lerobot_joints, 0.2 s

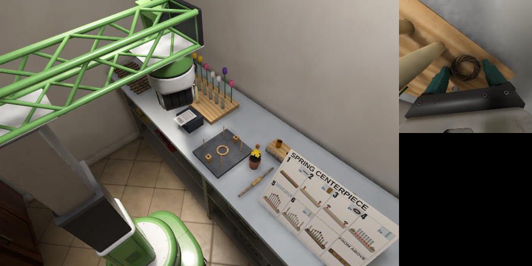R joints -71 66 96 18 -88 -65 6, 683 522 45, 0 0 -100, -71 70 0, 78. Torso joints 603. Base. Camera 50 -551 1057, 35 55 -76, 79 -61 -8
{"j1.pos": -71.1, "j2.pos": 65.9, "j3.pos": 96.2, "j4.pos": 18.1, "j5.pos": -87.9, "j6.pos": -65.2, "j7.pos": 6.0, "grip.pos": 83, "t1.pos": 602.6, "forward.pos": 0.0, "left.pos": 0.0, "turn_left.pos": 0.0}

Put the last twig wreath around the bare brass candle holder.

{"j1.pos": -70.8, "j2.pos": 65.8, "j3.pos": 96.1, "j4.pos": 17.7, "j5.pos": -88.0, "j6.pos": -65.2, "j7.pos": 6.2, "grip.pos": 41, "t1.pos": 602.6, "forward.pos": 0.0, "left.pos": 0.1, "turn_left.pos": 0.0}
